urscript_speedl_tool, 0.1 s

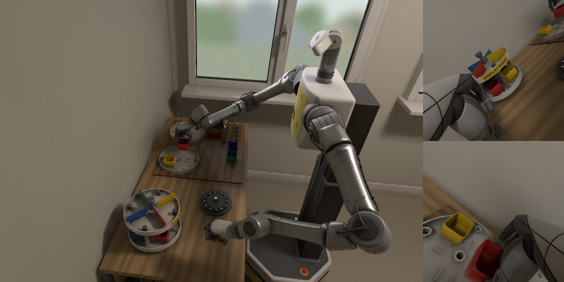R -150 1015 1354, 1 100 0, -99 1 12, 38, tips 12 13 134, 16 85 135, 7 48 68, -11 46 60. L 35 979 669, -20 98 8, 90 21 -38, 12, tips 16 -31 122, 18 -72 124, 7 -47 80, -11 -43 71. Base. Camera 1129, 1 59 80, 100 -2 0

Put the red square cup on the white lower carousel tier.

speedl(in_tool([0.001, 0.174, 0.032, 0.00, 0.00, 0.00]), a=5) # right
rq_move(199) # right
set_thumb([0.000, 0.000, 0.000]) # right
set_index([0.000, 0.000, 0.000]) # right
set_middle([0.000, 0.000, 0.000]) # right
set_ring([0.000, 0.000, 0.000]) # right
speedl(in_tool([0.000, 0.000, 0.000, 0.00, 0.00, 0.00]), a=5) # left
rq_move(226) # left
set_thumb([0.000, 0.000, 0.000]) # left
set_index([0.000, 0.000, 0.000]) # left
set_middle([0.000, 0.000, 0.000]) # left
set_ring([0.000, 0.000, 0.000]) # left
set_base([0.000, 0.000, 0.00])
